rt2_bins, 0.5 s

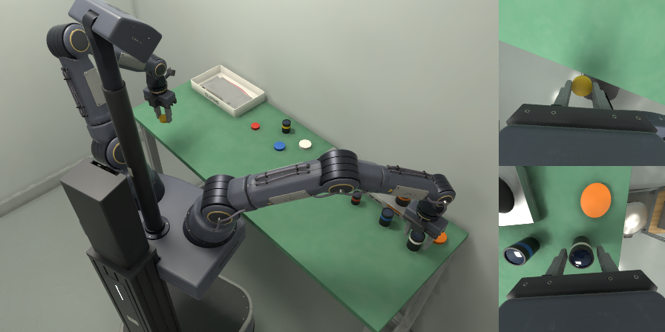R 351 -703 894, 0 0 -100, -30 -95 0, 57. L 349 256 982, 0 1 -100, 0 -100 -1, 38. Base. Camera -549 -680 2002, 59 37 -72, 52 -86 -2

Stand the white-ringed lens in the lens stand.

0 128 128 128 128 128 128 182 128 128 128 128 128 128 189 128 128 128
